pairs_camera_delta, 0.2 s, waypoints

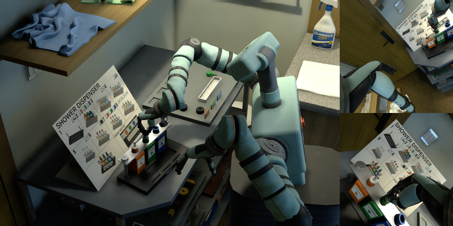R -88 69 1827, -4 77 63, -91 -29 30, 1, tips 14 33 104, 20 45 104, 5 47 104. L 78 168 1435, 2 79 61, 99 7 -13, 81, tips 13 10 103, 18 -89 104, 3 -90 105. Base. Camera 1329, -2 -79 -61

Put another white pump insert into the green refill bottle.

R: position x=+0 y=+8 z=+7 grip=-1 thumb thumb_x=-2 thumb_y=+3 thumb_z=-1 index index_x=+0 index_y=+0 index_z=+0 middle middle_x=+0 middle_y=-2 middle_z=-1 | L: position x=+0 y=+0 z=+0 | base forward=+0 left=+0 turn_left=+0.0
